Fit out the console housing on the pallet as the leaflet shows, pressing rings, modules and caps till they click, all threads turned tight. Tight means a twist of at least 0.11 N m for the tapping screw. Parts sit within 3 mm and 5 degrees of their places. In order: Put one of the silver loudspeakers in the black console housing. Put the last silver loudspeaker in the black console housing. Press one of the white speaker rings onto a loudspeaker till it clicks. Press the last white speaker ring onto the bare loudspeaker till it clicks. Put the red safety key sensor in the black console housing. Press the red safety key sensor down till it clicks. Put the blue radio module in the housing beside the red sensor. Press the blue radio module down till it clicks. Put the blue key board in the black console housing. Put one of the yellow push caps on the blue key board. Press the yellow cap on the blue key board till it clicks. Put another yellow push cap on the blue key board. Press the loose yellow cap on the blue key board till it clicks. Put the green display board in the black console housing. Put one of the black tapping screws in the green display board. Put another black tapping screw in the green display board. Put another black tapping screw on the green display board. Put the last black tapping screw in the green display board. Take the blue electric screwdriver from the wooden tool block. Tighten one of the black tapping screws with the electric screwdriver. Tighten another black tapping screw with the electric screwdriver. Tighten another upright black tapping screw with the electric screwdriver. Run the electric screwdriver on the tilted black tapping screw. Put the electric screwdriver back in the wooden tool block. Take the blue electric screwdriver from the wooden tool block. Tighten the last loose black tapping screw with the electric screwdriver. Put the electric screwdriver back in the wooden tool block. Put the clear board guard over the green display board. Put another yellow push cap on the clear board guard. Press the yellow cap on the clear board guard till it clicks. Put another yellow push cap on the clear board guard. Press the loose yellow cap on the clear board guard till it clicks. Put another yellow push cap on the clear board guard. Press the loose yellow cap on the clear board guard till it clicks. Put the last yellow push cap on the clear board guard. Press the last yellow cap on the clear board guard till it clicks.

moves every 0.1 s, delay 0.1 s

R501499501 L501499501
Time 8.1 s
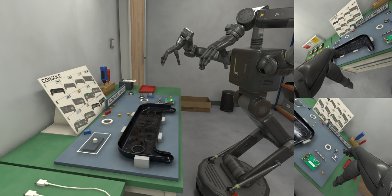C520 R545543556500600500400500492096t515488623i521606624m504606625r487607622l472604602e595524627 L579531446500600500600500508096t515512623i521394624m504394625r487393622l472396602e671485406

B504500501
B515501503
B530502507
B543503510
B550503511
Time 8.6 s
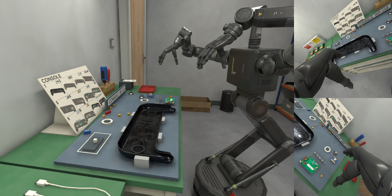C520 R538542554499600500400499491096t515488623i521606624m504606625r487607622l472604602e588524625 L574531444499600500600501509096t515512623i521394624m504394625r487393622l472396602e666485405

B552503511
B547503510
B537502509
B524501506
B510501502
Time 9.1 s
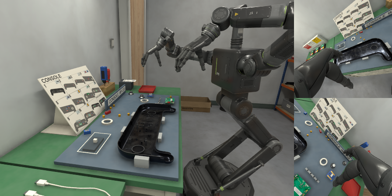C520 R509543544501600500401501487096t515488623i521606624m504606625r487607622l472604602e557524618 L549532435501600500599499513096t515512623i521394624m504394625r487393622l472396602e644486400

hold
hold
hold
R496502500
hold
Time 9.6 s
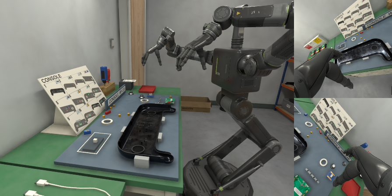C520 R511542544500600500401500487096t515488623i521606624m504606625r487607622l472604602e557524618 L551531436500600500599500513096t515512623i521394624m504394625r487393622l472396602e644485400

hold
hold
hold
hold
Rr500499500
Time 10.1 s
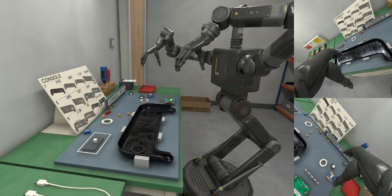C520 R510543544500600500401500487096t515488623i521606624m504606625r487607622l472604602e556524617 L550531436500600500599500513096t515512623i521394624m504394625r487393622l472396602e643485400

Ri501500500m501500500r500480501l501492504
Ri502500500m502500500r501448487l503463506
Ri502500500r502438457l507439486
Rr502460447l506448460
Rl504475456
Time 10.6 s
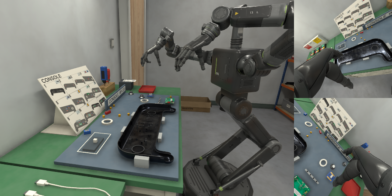C520 R510543544500600500401500487096t515488623i523605624m506606625r489544593l477551599e556524617 L550531436500600500599500513096t515512623i521394624m504394625r487393622l472396602e643485400

Rr501499488l501496474
Rr500500498
R500501501t500502501i500494501m500497500r500500497l500501495
R497509503t500508501i500489501m500492500
R494520506t500511501i501486501m500488500
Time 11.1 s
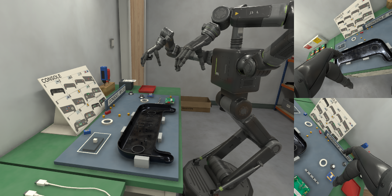C520 R510543544500600500401500487096t515489623i523601625m506604625r490540567l479539561e556524617 L550531436500600500599500513096t515512623i521394624m504394625r487393622l472396602e643485400

R488534509500501500500t500512501i501488500m500488500
R484544511t500512500i500489500m500488500
R481549512500501500500t500512500i500489500m500488500
R480550512t500512500i500489500m501488500
R481549511499501501500t500512500i500489500m501488500
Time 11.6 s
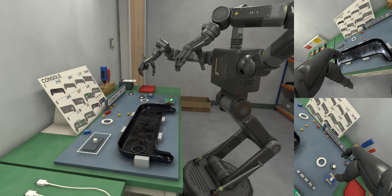C520 R502563549501600500401501488060t515508624i524581626m506585625r490540566l478539560e558533621 L550531436500600500599500513096t515512623i521394624m504394625r487393622l472396602e643485400

R481550511500502501500t500510500i500495500m500489500
R482549510t500508500i500496500m500495500
R483547509500501500500t500503500m500497500
R489537506t500499500
R496526503t500507499i499495499m500495499r500500499l501500499
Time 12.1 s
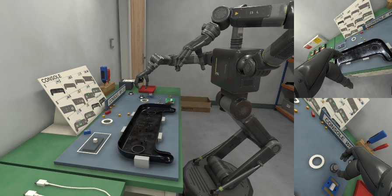C520 R493587553501600500400501490037t515521625i524572626m507573625r490540566l478539560e560544623 L550531436500600500599500513096t515512623i521394624m504394625r487393622l472396602e643485400

R500514501t500502500i500499500m500499500r501500500l501500500
Ri500501500r501500500
Rr500500501
Ri500501500r499500500
Rt500499500
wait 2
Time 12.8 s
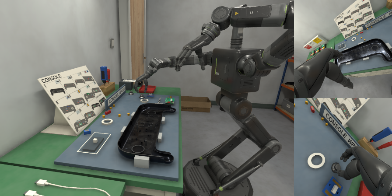C520 R493593554500600500400500490035t515522625i524572625m507571625r490540566l479539560e560547623 L550531436500600500599500513096t515512623i521394624m504394625r487393622l472396602e643485400

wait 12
R501498501
hold
hold
hold
R501505501
R501511501500501501500
R502516501
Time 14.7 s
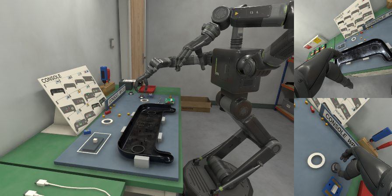C520 R493593554500600500400500490035t515522625i524572625m507571625r490540566l479539560e561547623 L550531436500600500599500513096t515512623i521394624m504394625r487393622l472396602e643485400

R502515501
R501511501
R501507501
R501504501
hold
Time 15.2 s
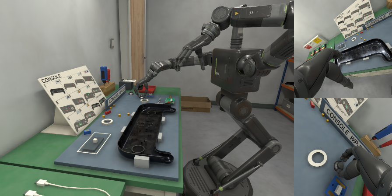C520 R493600554500600500400500491035t515522625i524572625m507571625r490540566l479539560e561550623 L550531436500600500599500513096t515512623i521394624m504394625r487393622l472396602e643485400

hold
Rt500503500i500497500m500497500
Rt500506500i500495500m500495500
Ri500495500m500495500
Rt500505500i500495500m500495500
Rt500505500i500495500m500495500
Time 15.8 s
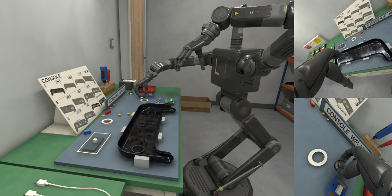C520 R493600554500600500400500491026t515526625i524567625m507567625r490540566l479539560e561551623 L550531436500600500599500513096t515512623i521394624m504394625r487393622l472396602e643485400

Rt500505500i500495500m500495500
Rt500501500i500499500m500499500
Rt500507498i499497499m500497498r500500499l500500499
Rt501514496i499494498m499494497r500500497l500500497
Rt502519494i499492497m499492496
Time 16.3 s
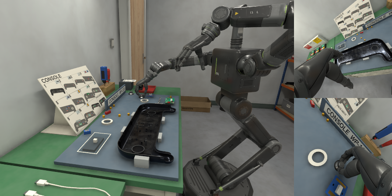C520 R493600554499600500400500491020t515529625i524564626m507564625r490540566l479539559e561550623 L550531436500600500599500513096t515512623i521394624m504394625r487393622l472396602e643485400

Rt501517494i499492497r500500497l501500497
Rt501517494i499491497m500491497r500500497
Rt501517495i498490497l501501498
Rr500500497l500500498
hold
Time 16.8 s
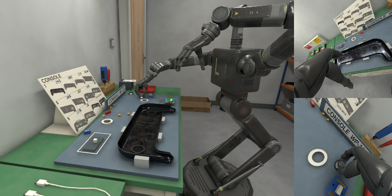C520 R493600554500600500400500491018t515530624i524564625m506563625r490540561l479540555e561551623 L550531436500600500599500513096t515512623i521394624m504394625r487393622l472396602e643485400

Rr500501497l500500498
R501492500
R501481498
R503469490m500492497r500501498l500501498
R506462478
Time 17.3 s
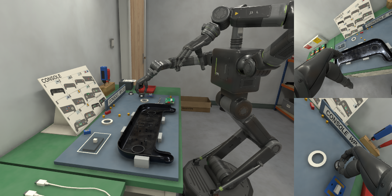C520 R493596554499600500400499491018t515530624i523563625m506563625r490541558l479540553e561549623 L550531436500600500599500513096t515512623i521394624m504394625r487393622l472396602e643485400

R509466464
R511479452r499502499l500501499
R513492445
R513498443
R513499443
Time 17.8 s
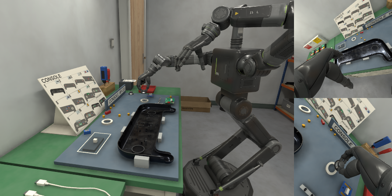C520 R498585532500600500400500491018t515530624i523563625m506563625r490543556l478542551e553545611 L550532436500600500599500513096t515512623i521394624m504394625r487393622l472396602e643485400

R514499443
R514499443
R514499444
R514499444
R513499444
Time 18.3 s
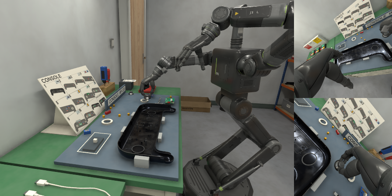C520 R504585503500600500400500491018t515530624i523563625m506563625r490543556l478542551e546545586 L550532435500600500599500513096t515512623i521394624m504394625r487393622l472396602e643485400

R513505447
R512515453e506511454
R509524466e507515466
R505526483
R502519496
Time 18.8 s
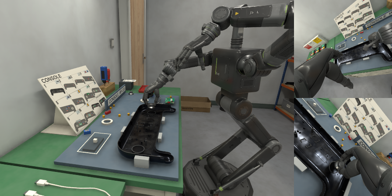C520 R510592480500600501400500491018t515530624i523563625m506563625r490543556l478542550e547547562 L550532435500600500599500513096t515512623i521394624m504394625r487393622l472396602e643485400

R501509501
hold
hold
hold
hold
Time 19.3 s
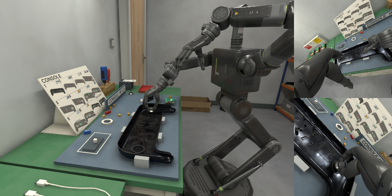C520 R510596480499600500400499491018t515530624i523563625m506563625r490543556l478542550e548549561 L550532435500600500599500513096t515512623i521394624m504394625r487393622l472396602e643485400

hold
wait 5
R502502502499500500500
R503504502498500500500
R502505502
R501503502
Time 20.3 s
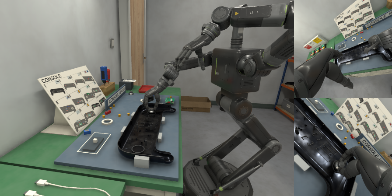C520 R510597480500600499400499491018t515530624i523563625m506563625r490543556l478542550e548551562 L550532435500600500599500513096t515512623i521394624m504394625r487393622l472396602e643485400

hold
R501501501
hold
hold
hold
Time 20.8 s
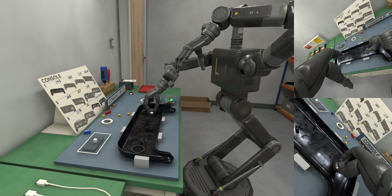C520 R510599480500600499400499491018t515530624i523563625m506563625r490543556l478542550e548551562 L550532435500600500599500513096t515512623i521394624m504394625r487393622l472396602e643485400

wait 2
R500499501
R500500501t500513496i499493498m500494498
Rt500504499i500498499m500498499
Rt500499500i500501500m500501500
R501499501t500499500i500501500m500501500
Rt500499500i500502500m500502500
Rt500498500i500503500m500502500
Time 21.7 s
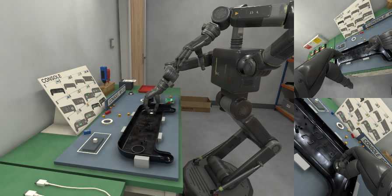C520 R510599480500600499400499491022t515528625i524565625m506564625r490543556l478542550e548551562 L550532435500600500599500513096t515512623i521394624m504394625r487393622l472396602e643485400

Rt500496500i500505500m500505500r500499501l500499501
Rr500499502l501497503
Ri500502500r500498506l500499504
Rr500499504l501499503
R501497501t500498500i500502500m500502500r501498504l501499505
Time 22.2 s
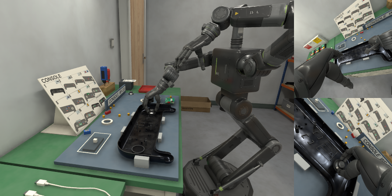C520 R510599480500600499400499491031t515524624i524570625m506569625r490541559l478540553e548551562 L550532435500600500599500513096t515512623i521394624m504394625r487393622l472396602e643485400

R500488502m500502500r501498503l501499504
R499479506r500499503l500500504
R493476521500499500500l500500502
R486479537500497500500r500500502
R481487549500496500500r500501501e496497546
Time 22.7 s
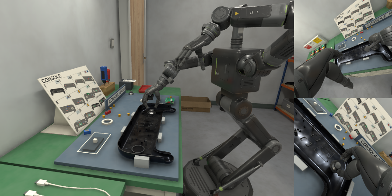C520 R509593483499600499400499491034t515522624i524572625m506572625r490539564l478539559e547548565 L550532435500600500599500513096t515512623i521394624m504394625r487393622l472396602e643485400

R480494552500496500500r500501501
R480498553500496500500r500501501
R479497553500496500500
R479498553500496500500
R479498554500496500500
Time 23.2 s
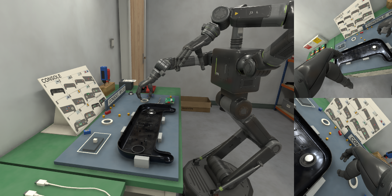C520 R499590508499600499401499484034t515522624i524572625m506572625r490540566l478539559e547547589 L550532436500600500599500513096t515512623i521394624m504394625r487393622l472396602e643485400

R480498554500495500500
R479498554500495500500
R479498553500496500500
R479498554501496500500
R480498554501496500500
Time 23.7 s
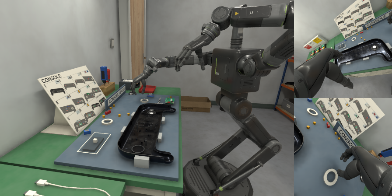C520 R488589534500600499403499476034t515522624i524572625m506572625r490540566l478539559e552545609 L550532436500600500599500513096t515512623i521394624m504394625r487393622l472396602e643485400

R479498554500496500500
R479498553500496500500
R479498553500496500500
R480498552500496500500
R481501549500496500500
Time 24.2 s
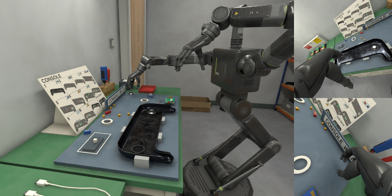C520 R476589563500600499405500469034t515522624i524572625m506572625r490540566l478539559e560544623 L550531436500600500599500513096t515512623i521394624m504394625r487393622l472396602e643485400

R487508535
R494513518501499500500
R499511506
R500504501
hold
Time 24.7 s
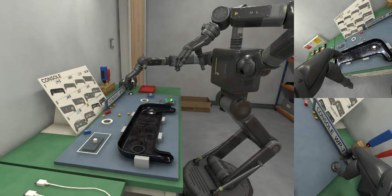C520 R471593576501600500406501466034t515522624i524572625m506572625r490540566l478539559e561545624 L550531436500600500599500513096t515512623i521394624m504394625r487393622l472396602e643485400

hold
hold
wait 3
R501499499
hold
hold
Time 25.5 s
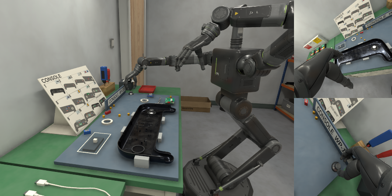C520 R471593575500600500406500466034t515522624i524572625m506572625r490540566l478539559e561545624 L550531436500600500599500513096t515512623i521394624m504394625r487393622l472396602e643485400

hold
R501505500
R500511500
R500515500
R500514500
R500512501500500501500m500501500
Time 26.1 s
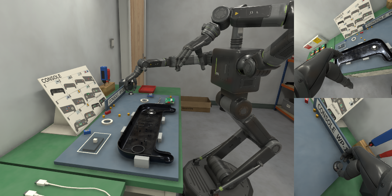C520 R471598575500600500406500466034t515522624i524572625m506571625r490540566l478539559e561548624 L550531436500600500599500513096t515512623i521394624m504394625r487393622l472396602e643485400

R500508501
R500503500
hold
hold
Rt500503500i500498500m500497500
Rt500505500i500495500m500495500
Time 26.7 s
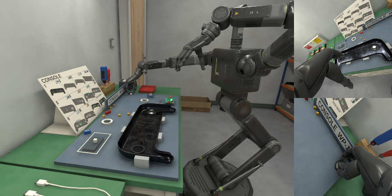C520 R471600575499600500406499466034t515522624i524572625m506571625r490540566l478539559e561549624 L550531436500600500599500513096t515512623i521394624m504394625r487393622l472396602e643485400

Rt500505500m500495500
Rt500505500i500495500m500495500
Rt500505500i500495500m500495500
Rt500502500i500495500m500495500
R501499501t500499499i500495500m500500499
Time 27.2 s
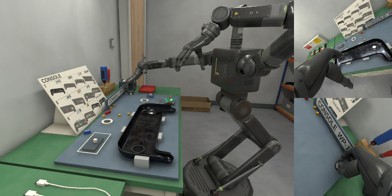C520 R471600575500600500406500466021t515528625i524564625m506565626r490540566l478539559e561549624 L550531436500600500599500513096t515512623i521394624m504394625r487393622l472396602e643485400

Ri500495500
Ri500495500
R501499500t501508499i499499499m500496499
Rt501513498i499498499m500494499r500500497l501501498
Rt501510498i499499499m500495499
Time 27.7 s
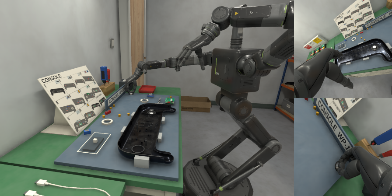C520 R471601575500600500406500466020t515528624i524561625m506564625r490540566l478539559e561549624 L550531436500600500599500513096t515512623i521394624m504394625r487393622l472396602e643485400

Rt501510498i499496499r500500497l501501497
Rt501511497i499495498m499493498r500500497
Rt501512497i499494498l500500498
Rr500500497l500500498
Rr500500497l500500498
Rt500512497l500501498
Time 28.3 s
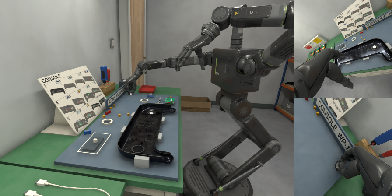C520 R471600575500600500406500466018t515529624i523561625m506564625r490540560l479540555e561549624 L550531436500600500599500513096t515512623i521394624m504394625r487393622l472396602e643485400

R501493500m500493497r500501497l500501498
R501484500
R501475500t501513496l500501498
R501473500r499501499
R501478500m500492497
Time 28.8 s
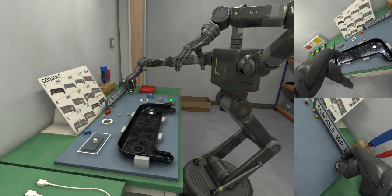C520 R471594575500600500406500466018t515529624i523561625m506564625r491541557l478541552e561547624 L550531436500600500599500513096t515512623i521394624m504394625r487393622l472396602e643485400

Rt500514496r499502499
Ri499494498
hold
hold
Rt501515496m500491496 B501503500
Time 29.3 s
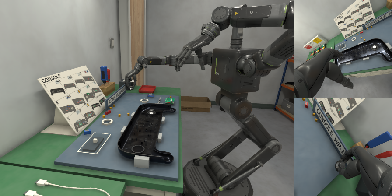C520 R471590575500600500406500466018t515529624i523560625m506564625r490543556l478542551e561545625 L550531436500600500599500513096t515512623i521394624m504394625r487393622l472396602e643485400

B503510500
Rt501516496 B506521500
R500498497i499494498 B510533500
Rm500490496 B513543501
B515551501
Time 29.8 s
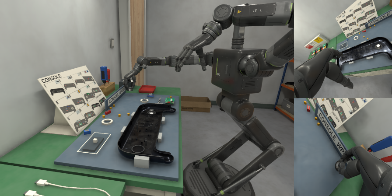C520 R469590562499600500406499466018t515529624i524560625m506564625r490543556l478542551e559544610 L548531423500600500599500513096t515512623i521394624m504394625r487393622l472396602e642486386

B516556500
B517559500
B518561501
B517560501
B517558500
